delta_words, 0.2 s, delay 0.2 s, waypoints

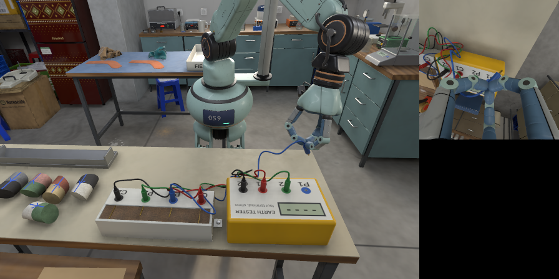R 225 350 483, -17 97 -17, 92 10 -37, 3, tips 0 -10 132, 7 3 130, -10 6 132. Base. Camera 516, -2 56 83, 100 3 0

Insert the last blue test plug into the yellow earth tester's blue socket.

R left 5 down 5 near 49 tipnear 16 ccw 14 tipleft 18 close 3t500502498i501500500m502498499 B500500500
